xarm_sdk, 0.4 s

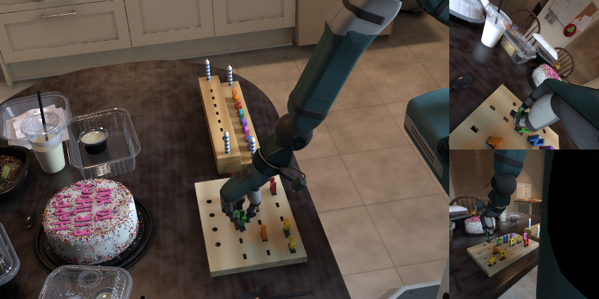R 56 570 86, 1 0 -100, 0 100 0, 2, tips 15 34 125, 16 56 125, 6 44 72. Base. Camera -835 695 1016, 77 -9 -63, -16 -99 -6
arm.set_servo_cartesian([55.8, 570.5, 86.4, 179.7, 0.6, 179.8])
arm.set_gripper_position(14)
arm.move_thumb(14.8, 33.5, 124.8)
arm.move_index(16.0, 56.2, 125.4)
arm.move_middle(6.2, 44.1, 72.2)
base.move(0.0, 0.0, 0.0)

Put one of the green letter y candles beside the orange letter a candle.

arm.set_servo_cartesian([53.7, 510.9, 132.2, 181.0, 1.0, 179.9])
arm.set_gripper_position(0)
arm.move_thumb(15.0, 35.3, 124.4)
arm.move_index(15.9, 54.5, 124.9)
arm.move_middle(6.2, 44.0, 72.5)
base.move(-0.1, 0.0, 0.0)
